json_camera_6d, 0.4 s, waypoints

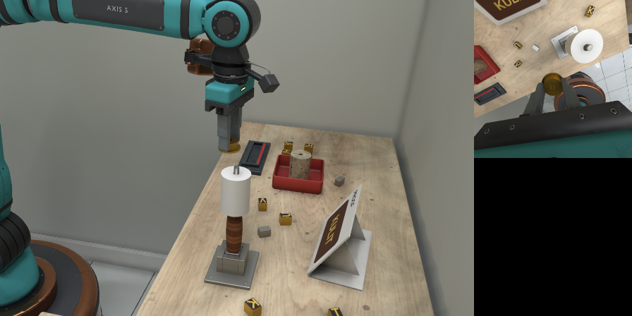R -15 -35 869, -3 88 47, -44 41 -80, 33. Camera 614, 3 -89 -46
{"arm": {"position": [-0.015, -0.035, 0.869], "rotation": [0.899, 0.231, -0.373, -0.437, 0.407, -0.802], "gripper": 0.033}}

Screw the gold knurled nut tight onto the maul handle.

{"arm": {"position": [-0.002, -0.019, 0.790], "rotation": [0.847, 0.275, -0.455, -0.530, 0.378, -0.759], "gripper": 0.000}}
